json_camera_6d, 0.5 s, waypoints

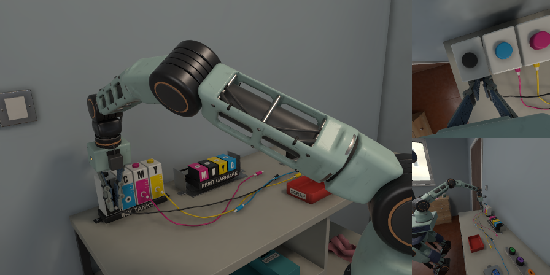R -255 178 914, -4 91 42, 81 -22 54, 10. Base. Camera 496, -6 -95 -30
{"arm": {"position": [-0.255, 0.178, 0.914], "rotation": [-0.584, -0.364, 0.725, 0.811, -0.219, 0.543], "gripper": 0.010}, "base": [0.000, 0.000, 0.000]}

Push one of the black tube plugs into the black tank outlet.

{"arm": {"position": [-0.255, 0.178, 0.915], "rotation": [-0.585, -0.364, 0.725, 0.810, -0.221, 0.543], "gripper": 0.026}, "base": [0.000, 0.000, -0.001]}
